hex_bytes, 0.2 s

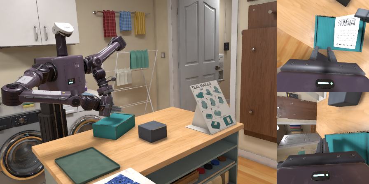R -135 363 1327, 69 38 62, -18 91 -36, 0. L -199 366 1474, 30 94 -14, -44 0 -90, 30. Base. Camera 1366, -1 20 98, 100 5 0

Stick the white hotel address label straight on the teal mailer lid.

805803802800800800FFF806801805800800800BAA800800800
